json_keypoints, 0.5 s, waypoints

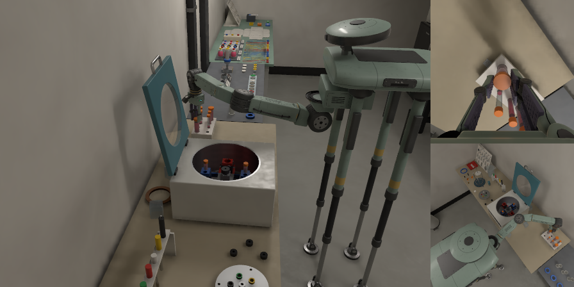R 838 -216 126, 0 0 -100, 71 -70 0, 32. Base. Camera 501 1542 1036, 11 -85 -52, -99 -13 0
{"arm": {"points": [837.7, -216.2, 246.3, 819.1, -197.8, 126.3, 856.3, -234.7, 126.3]}, "base": [0.0, 0.0, 0.000]}

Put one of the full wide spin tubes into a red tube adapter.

{"arm": {"points": [836.3, -214.4, 312.4, 822.2, -200.3, 192.4, 850.6, -228.5, 192.4]}, "base": [-0.1, 0.2, 0.000]}
